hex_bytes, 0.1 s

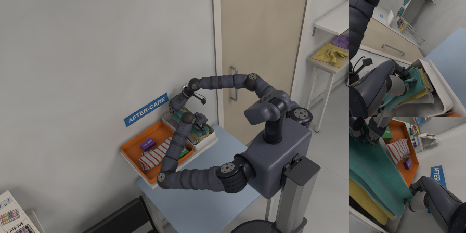R -166 1339 1354, -33 88 34, -71 0 -70, 0, tips 16 42 123, 21 57 126, 4 54 124, -12 50 121, -27 51 110. L -34 1341 1204, -19 96 20, -73 0 -69, 1, tips 16 -41 123, 20 -57 125, 4 -57 125, -13 -53 122, -27 -54 109. Base. Camera 1763, -9 71 70, 99 13 0

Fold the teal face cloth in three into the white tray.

8038077FE800800800FFF8008008008008008008008008008008008008008008007FE808801800800800FF3800800800800800800800800800800800800800800800800800800
